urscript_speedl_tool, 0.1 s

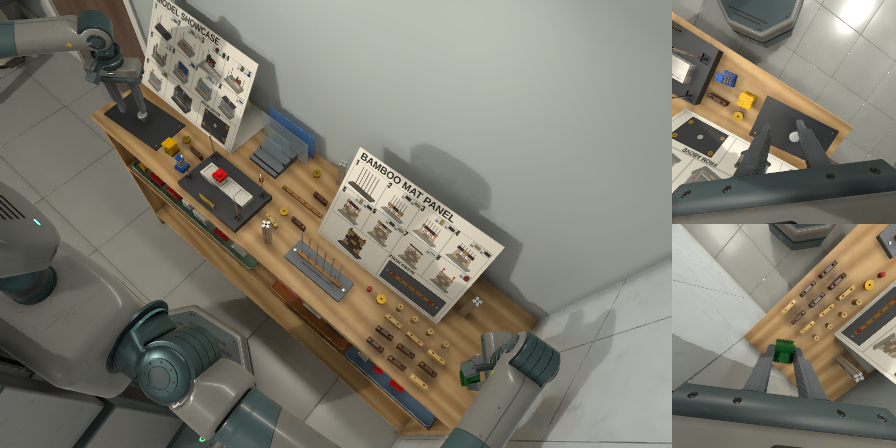R 386 966 120, 0 100 1, 2 -1 100, 33. L -497 1005 847, 0 100 -1, -100 0 0, 44. Base. Camera 1141, 8 89 44, 100 -9 0

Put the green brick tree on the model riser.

speedl(in_tool([0.184, 0.149, -0.064, 0.01, -0.01, 0.20]), a=5) # right
rq_move(195) # right
speedl(in_tool([0.000, 0.000, 0.000, 0.00, 0.00, 0.00]), a=5) # left
rq_move(167) # left
set_base([0.000, 0.000, 0.00])
